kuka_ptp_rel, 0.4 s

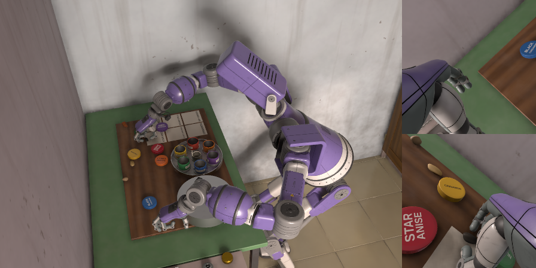R joints 102 60 -74 93 64 -55 28, 614 -293 8, 0 0 -100, 99 16 0, 17, tips 17 23 107, 17 67 108, 6 43 74, -10 40 66. L joints 128 71 -89 107 76 -62 30, 559 301 117, 0 0 -100, -99 17 0, 79, tips 15 1 125, 24 -93 126, 6 -94 126, -10 -40 66. Torso joints 328. Base. Camera 572 1262 1396, -10 -74 -67, -98 18 -5

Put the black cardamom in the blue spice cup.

R: PTP_REL {A1 -0.15, A2 -0.07, A3 -0.03, A4 -0.06, A5 -0.14, A6 0.15, A7 0.07}
R: GRIP(8.2)
R: SET_thumb({thumb_x 0.4, thumb_y 5.9, thumb_z 0.1})
R: SET_index({index_x 1.0, index_y -6.1, index_z 0.1})
L: GRIP(79.2)
